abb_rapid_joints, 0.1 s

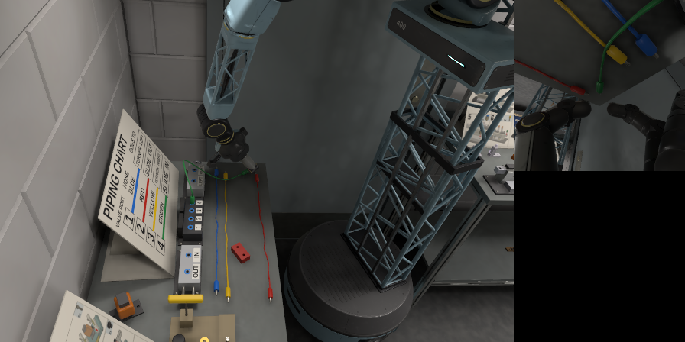R joints 5 83 -11 87 -2 38 67, 537 -182 51, -48 -14 -86, 28 -96 0, 24, tips 0 -25 158, 30 125 157, 0 22 160, -30 125 157. Torso joints 953. Camera 958 721 955, -34 -65 -68, -92 38 9
MoveAbsJ [4.6,83.3,-10.8,87.0,-2.1,37.7,67.0], vmax, fine, tool0;
g_MoveTo 24.1;
Set_thumb [0.0,-25.0,158.0];
Set_index [30.3,124.5,157.2];
Set_middle [0.0,22.4,160.2];
Set_ring [-30.3,124.7,157.0];
Set_torso [953.2];

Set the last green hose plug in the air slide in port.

MoveAbsJ [4.6,83.7,-10.8,86.6,-2.1,37.7,67.1], vmax, fine, tool0;
g_MoveTo 23.8;
Set_thumb [0.0,-24.2,158.1];
Set_index [30.3,124.8,157.1];
Set_middle [0.0,22.0,160.2];
Set_ring [-30.3,124.2,157.1];
